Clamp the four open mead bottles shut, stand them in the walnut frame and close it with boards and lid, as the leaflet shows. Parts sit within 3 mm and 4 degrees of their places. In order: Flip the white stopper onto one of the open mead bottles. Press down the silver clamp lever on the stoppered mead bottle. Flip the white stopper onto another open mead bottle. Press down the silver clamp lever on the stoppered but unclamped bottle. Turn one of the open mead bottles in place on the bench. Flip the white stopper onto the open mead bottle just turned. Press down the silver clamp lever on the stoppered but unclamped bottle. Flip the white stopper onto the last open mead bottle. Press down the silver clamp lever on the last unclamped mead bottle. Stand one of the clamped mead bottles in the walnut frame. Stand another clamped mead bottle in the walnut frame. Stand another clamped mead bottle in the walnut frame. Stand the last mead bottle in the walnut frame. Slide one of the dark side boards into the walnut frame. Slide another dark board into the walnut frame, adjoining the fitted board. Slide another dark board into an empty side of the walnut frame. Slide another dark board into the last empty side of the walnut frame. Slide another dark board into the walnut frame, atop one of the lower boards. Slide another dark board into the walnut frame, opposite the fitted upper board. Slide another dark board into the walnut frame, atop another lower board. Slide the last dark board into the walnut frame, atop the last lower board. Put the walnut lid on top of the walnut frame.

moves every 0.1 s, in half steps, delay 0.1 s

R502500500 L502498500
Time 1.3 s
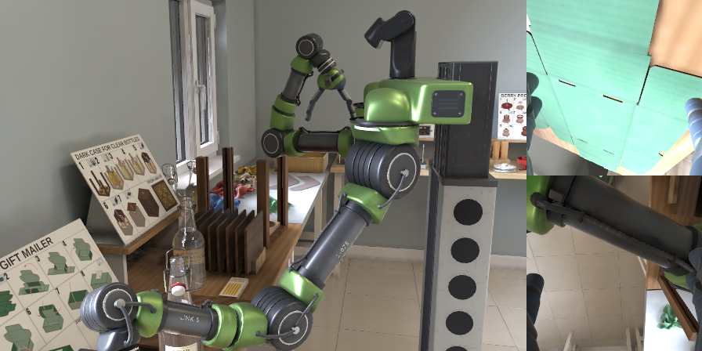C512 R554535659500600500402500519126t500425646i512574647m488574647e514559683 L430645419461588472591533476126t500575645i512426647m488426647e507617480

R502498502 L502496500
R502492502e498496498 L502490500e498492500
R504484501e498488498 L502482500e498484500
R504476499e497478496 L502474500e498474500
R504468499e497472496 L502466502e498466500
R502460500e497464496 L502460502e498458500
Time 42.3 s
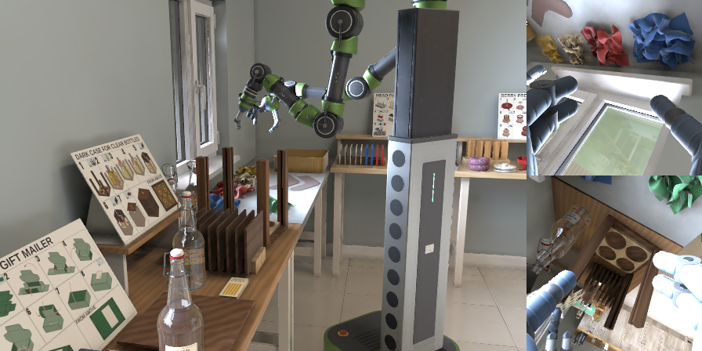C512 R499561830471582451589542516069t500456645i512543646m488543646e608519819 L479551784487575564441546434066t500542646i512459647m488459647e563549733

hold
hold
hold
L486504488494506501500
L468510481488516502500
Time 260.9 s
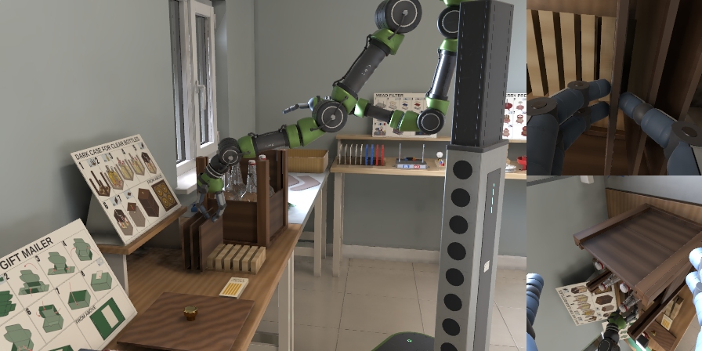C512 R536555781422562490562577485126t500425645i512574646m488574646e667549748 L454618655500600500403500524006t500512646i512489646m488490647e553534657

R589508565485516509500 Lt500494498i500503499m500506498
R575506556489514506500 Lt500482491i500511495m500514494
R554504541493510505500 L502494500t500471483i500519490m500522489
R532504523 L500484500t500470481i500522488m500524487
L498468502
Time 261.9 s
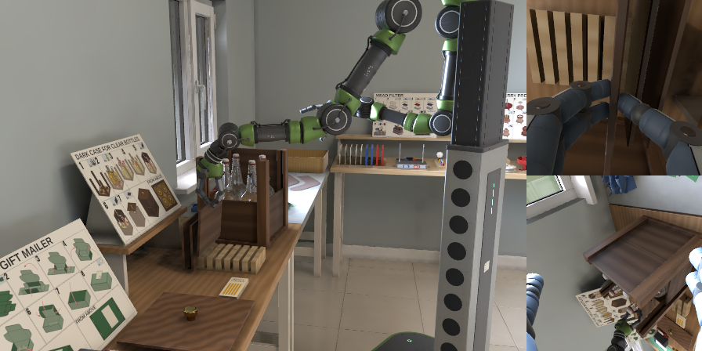C512 R553557794418556493556578472126t500425645i512574646m488574646e679550744 L455603656501600499403501524002t500509644i512491646m488491646e557536658

L531370558497514494500
R502498500498500500500 L531372572497520496500
L529376580500524498500
L528382590502526502500
L527386597505530503500
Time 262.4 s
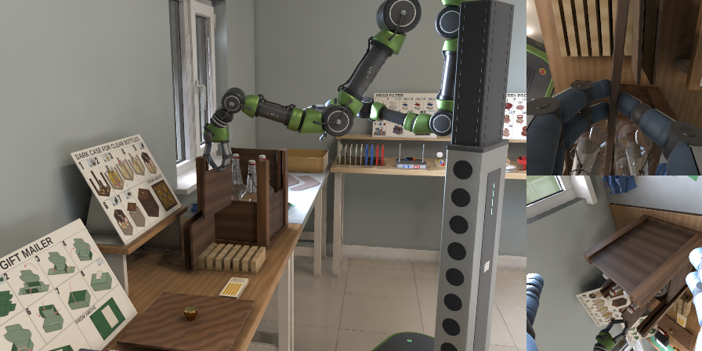C512 R553557794418556493556578471126t500425645i512574646m488574646e679550744 L460576670503600497407504536002t500509644i512491646m488491646e560538662

L528390603505532503500
L529394607505536503500
L532400610505538503500
L534406614505542503500
L539412617505544503500
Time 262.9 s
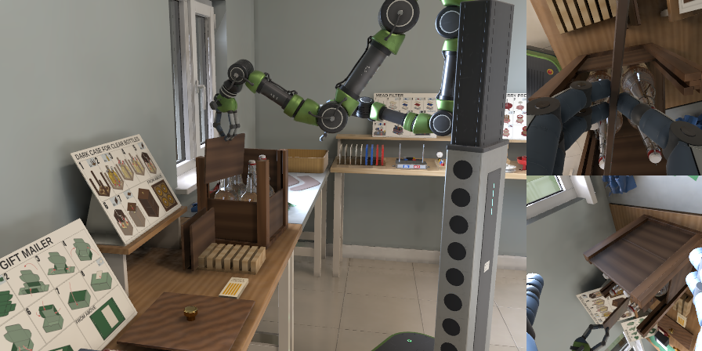C512 R553557794418556493556578471126t500425645i512574646m488574646e679550744 L467551696499600500421499562002t500509644i512491646m488491646e556536671

L546418620505546503500i500523487
L554426620502548502500
L558432622502548500500
L565444625500550498500
L569450626500552498500
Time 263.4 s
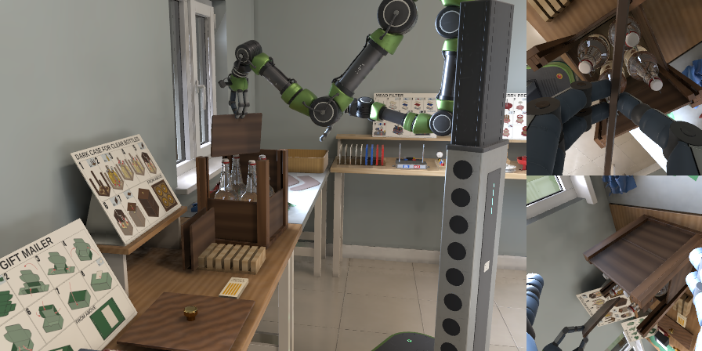C512 R553557794418556493556578471126t500425645i512574646m488574646e679550744 L476536720498600502445498584002t500509644i512491646m488491646e554532679

L573458625498552498500
L575462623498552498500
L571466615498550498500
L568472606500546498500
L556476584500536498500
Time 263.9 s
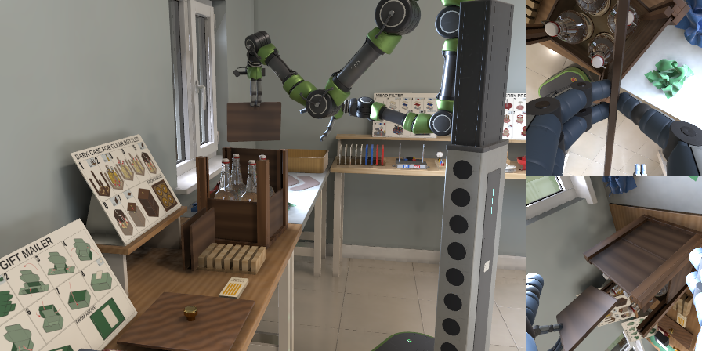C512 R553557794418556493556578471126t500425645i512574646m488574646e679550744 L492528747499600500482500598002t500509644i512491646m488491646e553527693

L543482561500526498500
L524488534500516500500
L513494514
L504496501502502500500
hold
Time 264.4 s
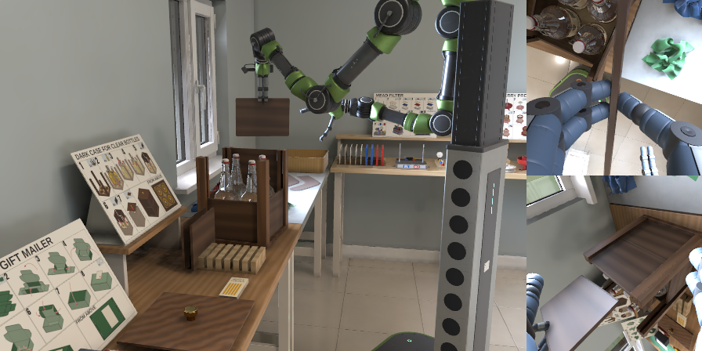C512 R553557794418556493556578471126t500425645i512574646m488574646e679550744 L498526758500600499498501600002t500509644i512491646m488491646e553524700

hold
hold
L502498500
B499502500
Lt500473484m500525487 B497508500
B495518500
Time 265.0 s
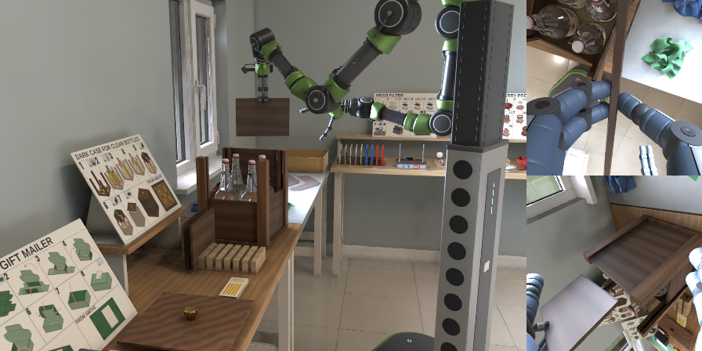C512 R553557794418556493556578471126t500425645i512574646m488574646e679550742 L498526758500600500498500600002t500509644i512491646m488491646e553524699

B492527500
B489535500
R496498489 B486543499
B484550499
B483555499
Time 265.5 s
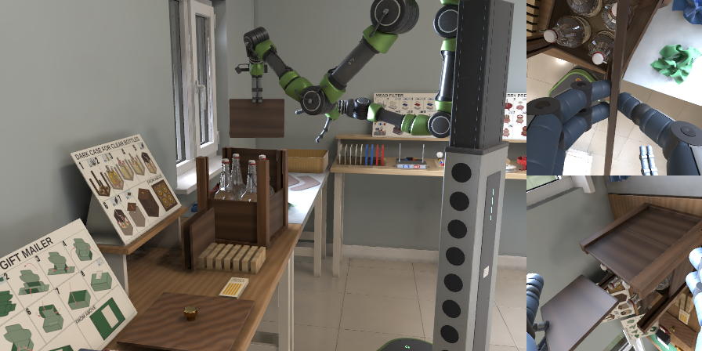C512 R545557777418556493556578471126t500425645i512574646m488574646e670550723 L490526741500600500498500600002t500509645i512491646m488491646e544524680

B482559500
B481562499
B480563499
B480563499
B480562500
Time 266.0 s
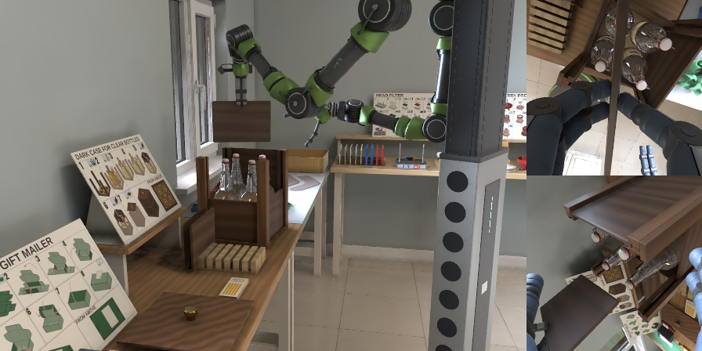C512 R530557746418556493556578471126t500425645i512574646m488574646e655550692 L475526711500600500498500600002t500509645i512491646m488491646e529524649

B481560500
B483556499
B485550499
B486543499
B488536500
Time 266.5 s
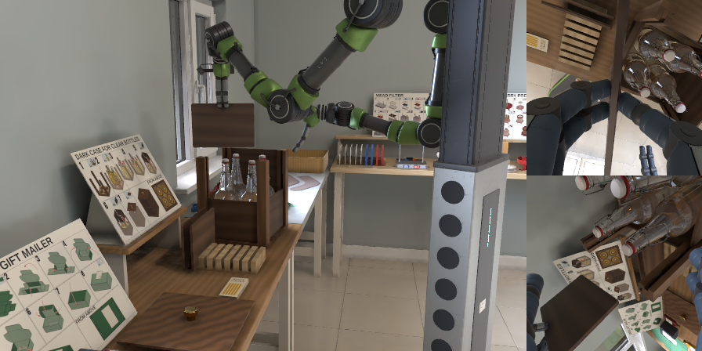C512 R516557717418556493556578471126t500425645i512574646m488574646e642550665 L461526682500600500498500600002t500509645i512491646m488491646e516523622

B491528500
B495519500
B497510500
hold
hold
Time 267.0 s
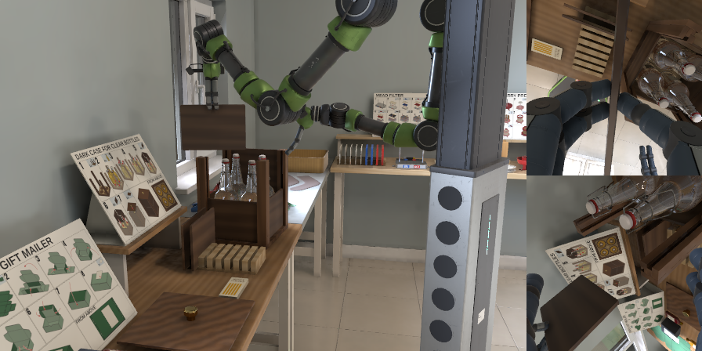C512 R511557707418556493556578471126t500425645i512574646m488574646e638550656 L457526671500600500498500600002t500509645i512491646m488491646e512523614

hold
hold
Lt500474485i500524486
hold
hold
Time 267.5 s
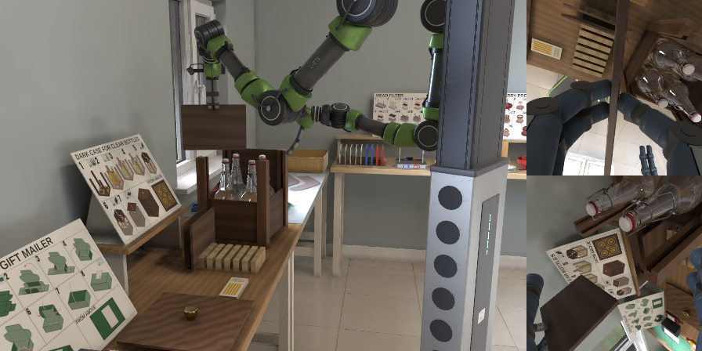C512 R512557708418556493556578471126t500425645i512574646m488574646e638550656 L457526672500600500498500600002t500510645i512491646m488491646e512524614

hold
hold
L505498503
L510500510500504500500
L514504524500510500500
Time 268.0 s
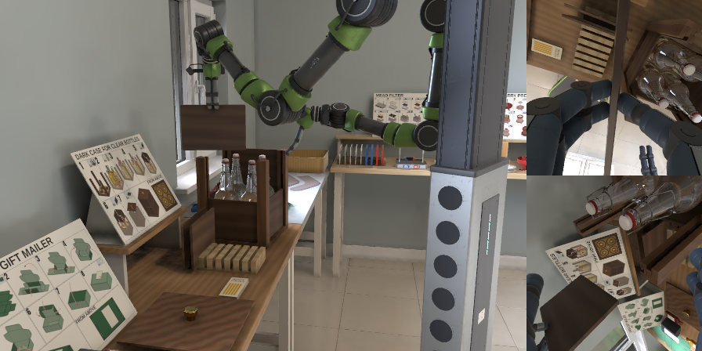C512 R512557708418556493556578471126t500425645i512574646m488574646e638550656 L457526673500600500498500600002t500510645i512491646m488491646e512523614

L524510544500518500500
L532516563500524500500
L541522582498530500500
L545524594496534501500
L547524593492536503500
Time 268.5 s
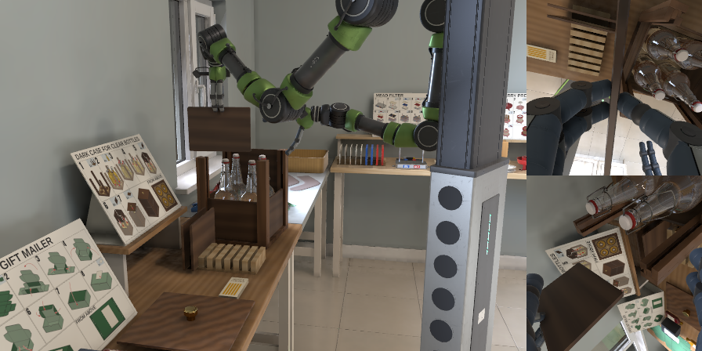C512 R512557707418556493556578471126t500425645i512574646m488574646e638550656 L462529683500600499512501599002t500510645i512491646m488491646e513522619

L541520582489532504500
L531522558489522504500
L520520533492512503500
L510514510
hold
